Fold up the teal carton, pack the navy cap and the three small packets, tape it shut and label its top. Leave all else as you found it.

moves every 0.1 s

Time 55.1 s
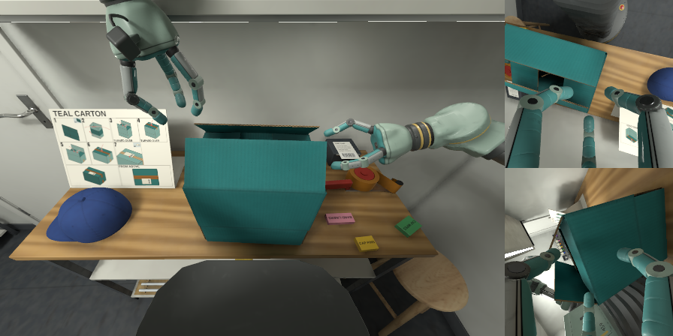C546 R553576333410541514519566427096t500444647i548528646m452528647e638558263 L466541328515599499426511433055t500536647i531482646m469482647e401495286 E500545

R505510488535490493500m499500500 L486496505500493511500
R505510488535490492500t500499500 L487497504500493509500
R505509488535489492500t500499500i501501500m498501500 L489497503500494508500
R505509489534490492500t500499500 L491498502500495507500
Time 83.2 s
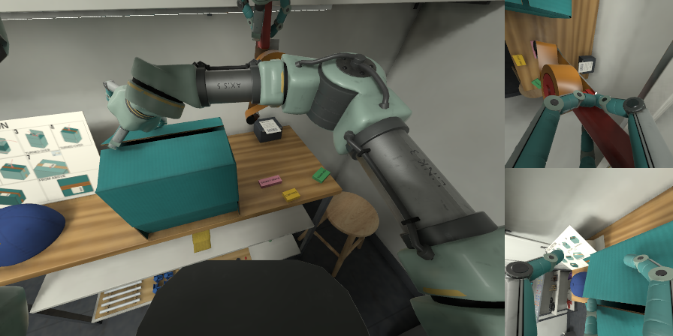C546 R424557348430550551540587470108t500449647i546542646m441542645e535529315 L507519372504582557422466553014t500514643i507507637m484487646e453486291 E500545

R499467487501482500500t500494500i503488501m493513495
R497470488501476500500i501490501m500504498
R496472491501474501500t500499500i500493500m498495502
R496477493501477502500t500513499i484487499m519476507
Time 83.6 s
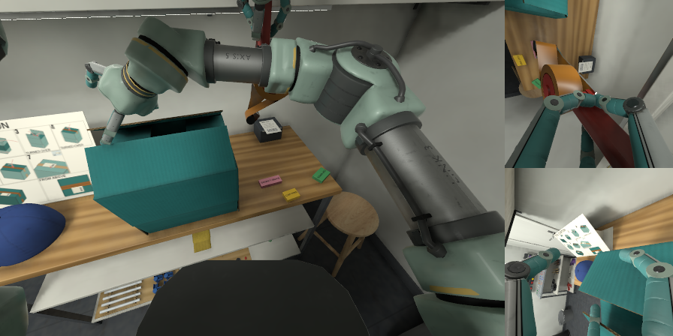C546 R423548344421550536546586479114t500444647i549530647m435550642e538527316 L507519372504582557422466553014t500514643i507507637m484487646e453486292 E500545

R496483494501482502500t500528496i467479493m540465504
R498489495t500536490i456474483m554461492
Rt500484501i517510502m496499499 L500497497
Ri532518506 Lt501482490i475498482m530536462
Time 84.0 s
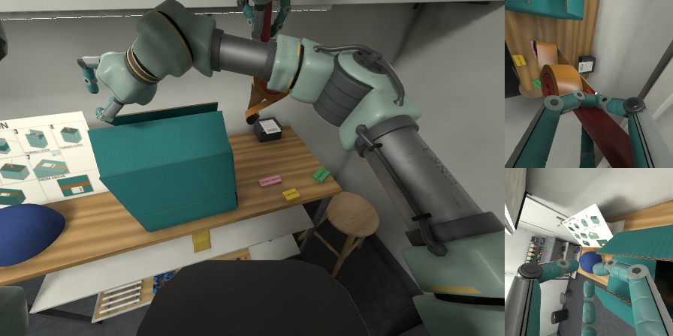C546 R422544343416549523547587487036t500470643i517510641m476514645e539529316 L507519371504582557422466553014t500514643i507507637m484487646e453486291 E500545

Ri533519506
Rm489506499
hold
Rt500498500i503502500m498501500
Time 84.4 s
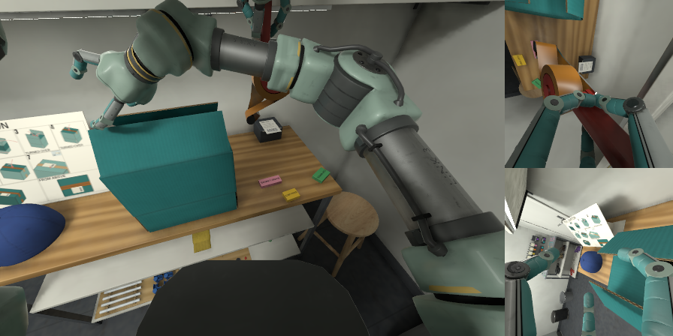C546 R422544343416549523547587487099t500443647i550529647m450529647e539529316 L507519372504582557422466553014t500514643i507507637m483487646e453486291 E500545

R500498498500499500500i502501500m499501500
R499498498t500497500i502501500m498501500
R498498499t500496500i503502500m497502500
R497498500500499500500t500497500
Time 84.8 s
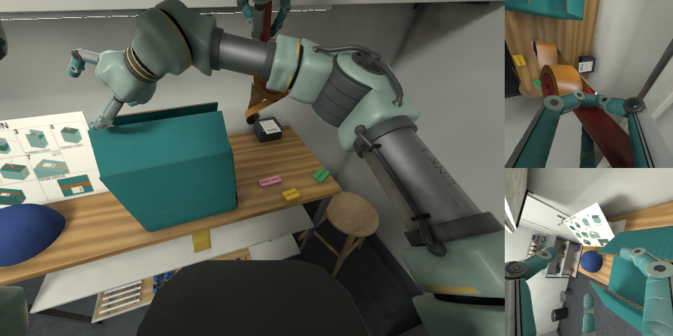C546 R421543343416549522547587488106t500439647i553530647m448530647e539529316 L507519372504582557422466553014t500514643i507507637m483487646e453486292 E500545

R497498501t500495500i505503500m495503500
R496498502500499500500t500498500i502501500m498501500 Lt501482491
R496498502500498500500t500494500i505503500m495503500
R496499502t500498500i502501500m498501500
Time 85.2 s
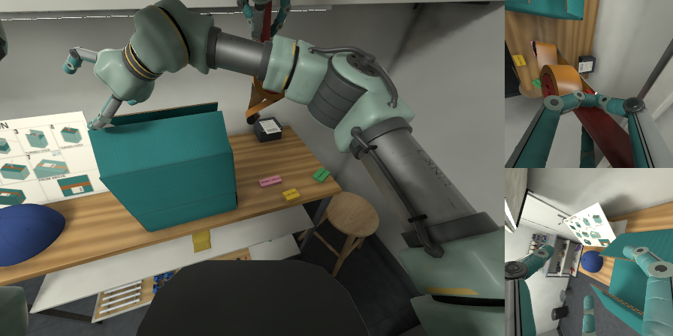C546 R420543344415549521547587488116t500433647i557533647m443533647e537530316 L507519372504582557422466553014t500514643i507507637m483487646e453486292 E500545

R496502502t500495500i504502500m495503500 Lt501482490i475497481
R496507501t500499500i502501500m498501500
R497514500
R498520499500501500500t500503500i498499500m501499500
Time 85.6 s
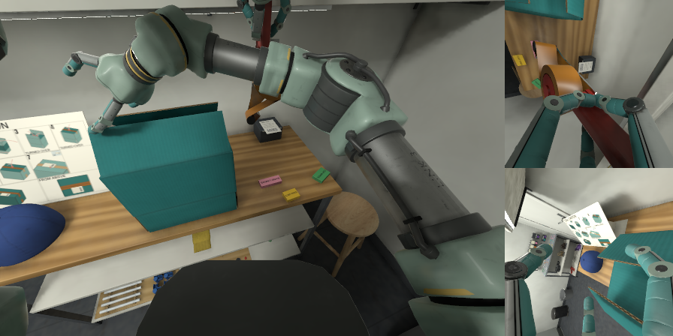C546 R419545345415549520547587488120t500432647i559534647m441534647e535531316 L507519372504582557422466553014t500514643i507507637m483487646e453486292 E500545

R499522498500503500500t500505500i496498500m503498500
R499521499500505500500t500514500i485491501m515492501
R499519499500506500500t500503500i497498500m503499500
R499517499500506500500i497499500m503499500
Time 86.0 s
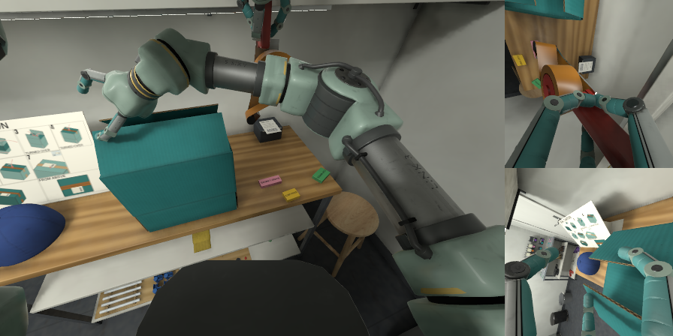C546 R418552345416549524547587486101t500442647i550528648m448529648e535534317 L507519372504582557422466553014t500514643i507507637m483487646e453486292 E500545

R499516499500507500500t500510500i483491499m517491499e499501500
R499516499500508499500t500522499i472485496m529485497
R499516499500509499500t500533494i461479488m540478489
R499516498500510499500t500495500i510508500m493506500 Lt501482491i474497481
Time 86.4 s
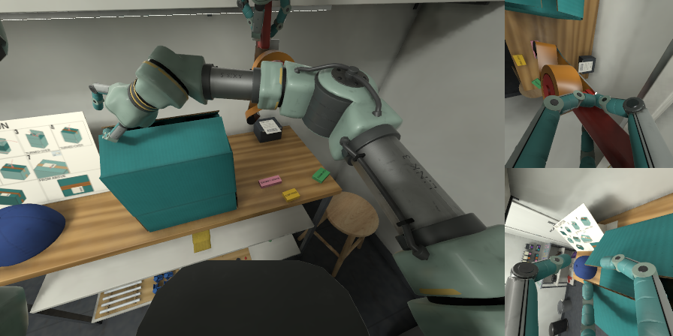C546 R418558346419550531546587482040t500466644i521511642m477511642e535534317 L507519372504582557422466553014t500514643i507507637m483487646e453486292 E500545

R500516498500511499500i525517503m478515502 Lt501482491i474497480
R500517497500512499500t500497502i518513505m483513505 Lt501482490
R500517497500512499500t500501500i513510500m487511500
R500518497500511500500t500499500i510509499m489510499
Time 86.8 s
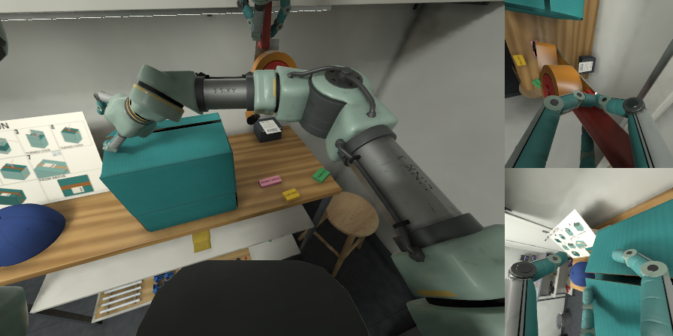C546 R418563346424550541544587477080t500455647i545523647m457523647e533534316 L507519372504582557422466553014t500514643i507507637m483487646e453486292 E500545

R500518498500509500500i510510499m489511499 Lt501483491
R501518498500507500500i506509499m493509499
R501515498500505500500i504508499
R501513498500504499500i503508499m497508500 Lt501482491
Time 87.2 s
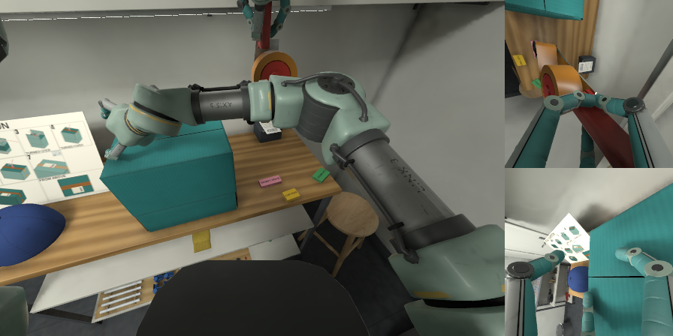C546 R418567346426549546542587474089t500450647i548525646m452526646e531536317 L507519372504582557422466553014t500514643i507507637m483487646e453486292 E500545

Ri502508499m498507500 Lt501482491i473497480
Ri501508500m499507501 Lt501483491
R500506499i499508500m500508500 Lt501482490
Ri498508500m501508500
Ri497508501m502508501
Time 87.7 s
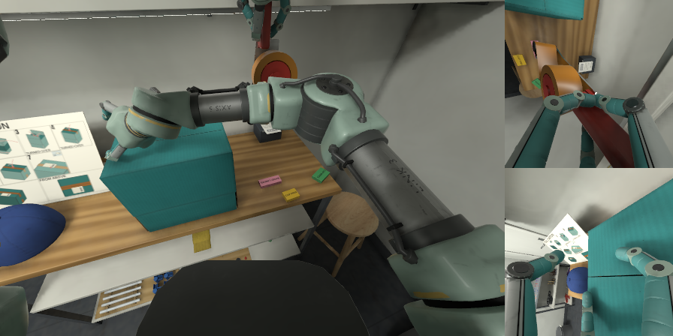C546 R418567346427549547541587474089t500450647i548525646m452524646e531537317 L507519372504582557422466553014t500514643i507507637m483487646e453486292 E500545

Ri496508500m503508501 Lt501483491i473497479
Ri495508500m504508501 L499498498500499499500
Ri494509500m505509501 L496502497501498499500t501483490
Rm505509501 L492506496503496499500t501482490
Ri493508500m506509500 L483515492506493499500t501483491
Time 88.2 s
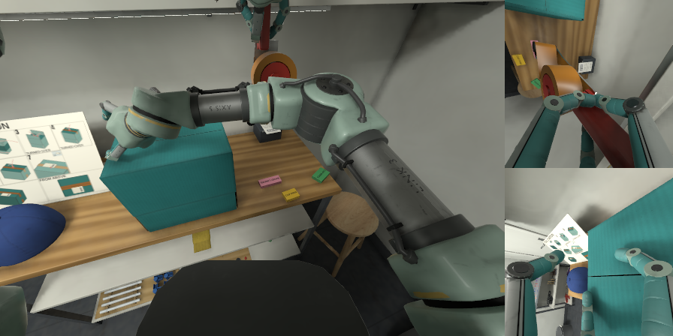C546 R418567346427549547541587473088t500450647i547525646m453524647e531537317 L506520372503582558422466552014t500514643i507507637m483487646e451486292 E500545

Rm507509500 L476525489509490498500
Ri493508500m508509500 L472533487509490498500
L472537487508493498500
Ri494509500m508510500 L475534490503498500500
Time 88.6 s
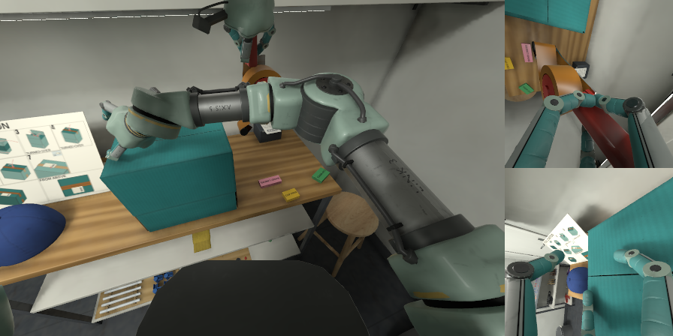C546 R418567346427549547541587473084t500450647i544525646m455524647e531537317 L498529369498575566416463540014t500514643i507507637m483487646e442484290 E500545

L478528493497504503500
L480518497491509508500t501482491i473496479
Rt500500499 L482509500487513514500t501482491
Rm506510499 L487502501485515519500t501482490
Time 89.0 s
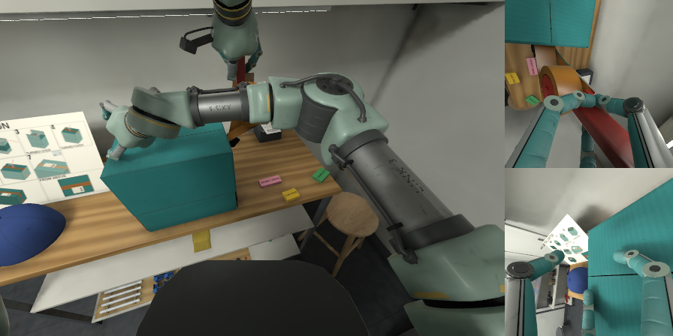C546 R418567346427549548541587473083t500450647i543525646m457524647e531536317 L491537368497579561422459548014t500513643i507506637m482487646e436485291 E500545

L493499501484516523500t501483491
L498498501485515524500t501482490i478503484m535531462
Ri495509501 L501498501486514524500
L501497501489511521500t500476483m543518467
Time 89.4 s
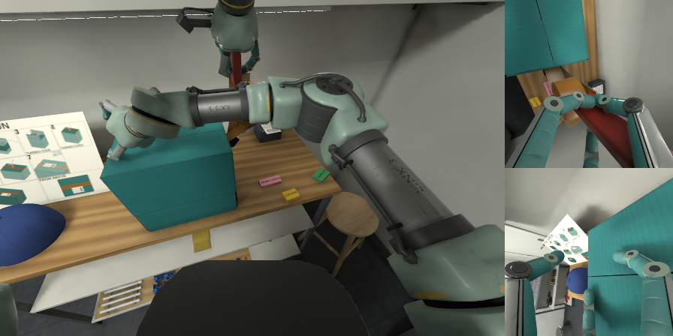C546 R418567346427549548541587473082t500450646i542525646m459524646e531536317 L489537368485586550442452566016t500514644i506505637m475494646e445486293 E500545

L501497500492509516500
Ri497509500m503510500 L500497499495505510500
L498498498
Rm502510500
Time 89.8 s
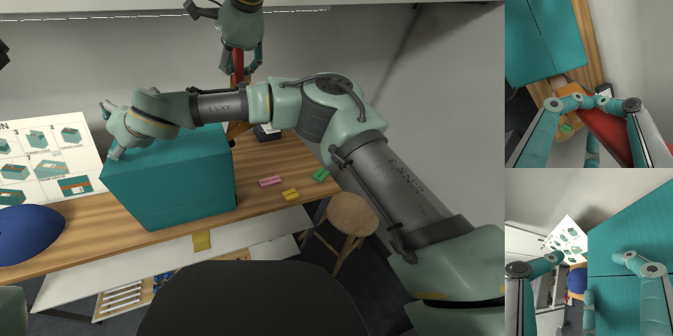C546 R418567346427549548541587473080t500450646i541524647m459524646e530536316 L490537368478586545453450573015t500512643i505503638m473494646e451486293 E500545

Ri499510499
hold
Ri500510499m501511500
Ri500510500
Ri501510500m500511500 L495497498500500502500
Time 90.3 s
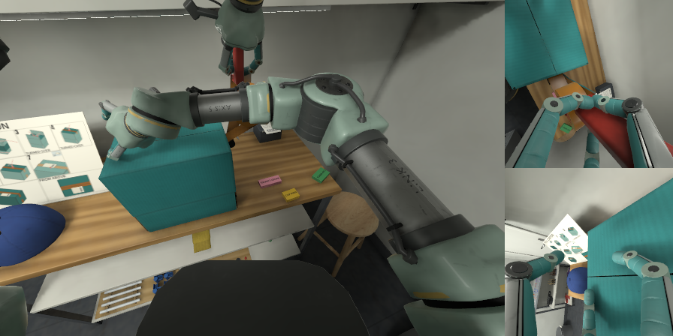C546 R418567346427549548541587474081t500450646i541524646m459525646e531536317 L490537368478586545454450573014t500512643i505503638m473494646e451486293 E500545

L493496498500500501500
L488492498501500499500
Ri502510500m499511500 L484489497502500496500
L481486497502500494500
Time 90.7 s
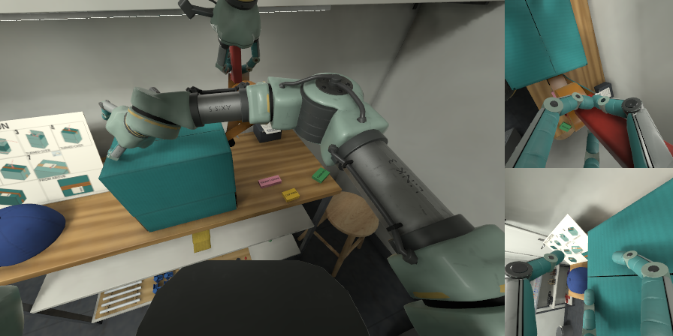C546 R418567346427549548541587473081t500450646i541524646m459525646e530537316 L488536368481586546453450573014t500512643i505503638m473494646e448486292 E500545

Ri503510500 L480485496502500493500
Rm498511500 L479486496502500493500
L479486496503500493500
Ri504511500m497511500 L479488495503499492500
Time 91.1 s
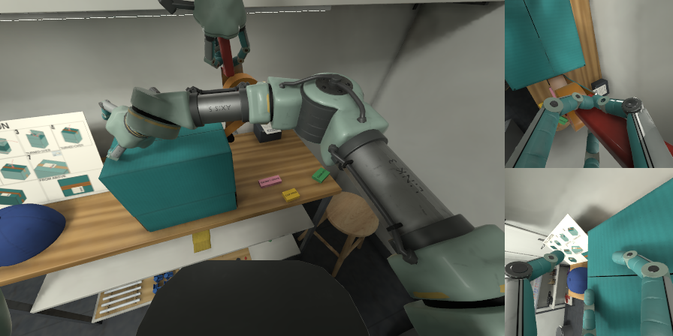C546 R418567346427549548541587474081t500450646i541524646m459525646e531536317 L483532368489587549448454572014t500512643i505503638m473494646e438484291 E500545

L478490494503499492500
Ri505511500 L478493493503499491500
Rm496511500 L478495492503500491500
Ri506511500 L479496492503500491500
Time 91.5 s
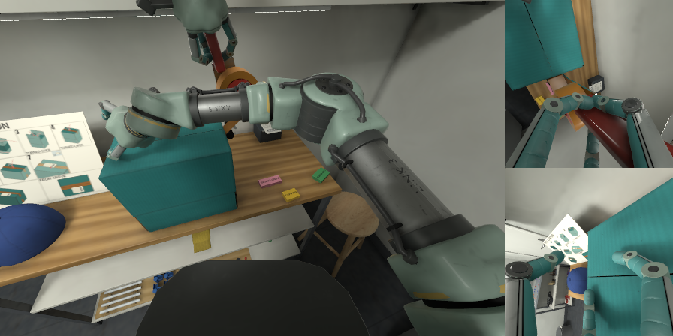C546 R418567346427549548541587474081t500450646i541524646m459525646e531536317 L477530367499586552442457569014t500512643i505503638m473494646e426485288 E500545

L479496492503500491500
Rm495511500 L480496492503499491500
Ri507511500 L480496492503499491500
L481496493503500491500
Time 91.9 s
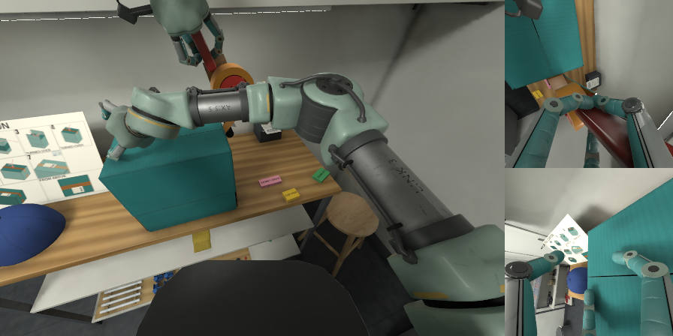C546 R418567346427549548541587474081t500450646i541524646m459525646e531536317 L472530365507584554438461568014t500512643i505503638m473494646e414487286 E500545

Ri508511500m494511500 L481497493503500491500
L482498493503500491500
L483499493503499491500
Ri509512500 L484499493502499492500
